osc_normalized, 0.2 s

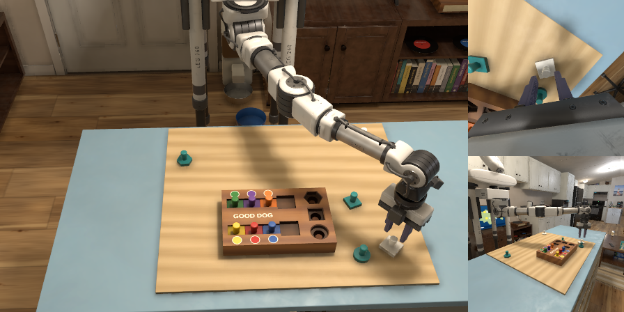R 860 344 76, 0 0 -100, 74 67 0, 34. Base. Camera 1606 -74 1093, -71 2 -71, 3 100 0

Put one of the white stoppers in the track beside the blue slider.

[0.006, 0.000, -0.102, 0.000, 0.000, 0.021, 0.48, 0.000, 0.000, 0.000]
